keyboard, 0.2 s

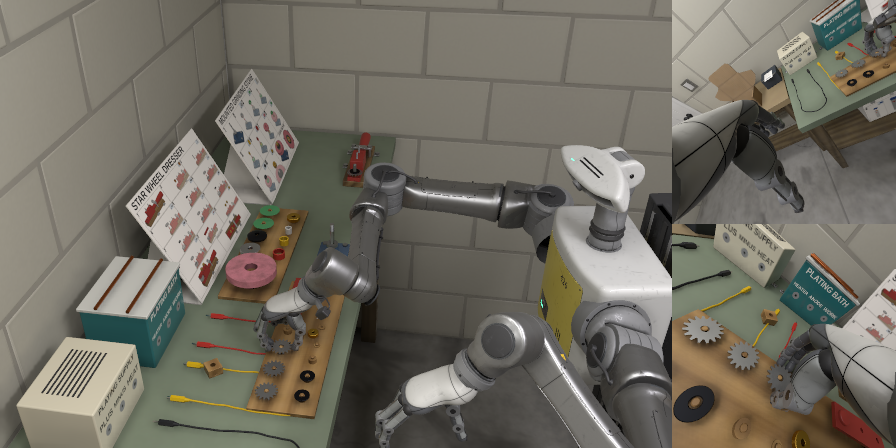R -123 1053 1176, -3 100 1, -99 -3 16, 40, tips 14 21 134, 26 78 136, 7 78 135, -11 44 63. L 135 882 780, 0 100 0, 100 0 2, 104, tips 9 10 133, 25 -112 135, 7 -113 135, -11 -113 131. Base. Camera 1083, 0 53 85, 100 0 0

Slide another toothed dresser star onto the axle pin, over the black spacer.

R> d1 r23 w6 x15 ring 0 1 -1
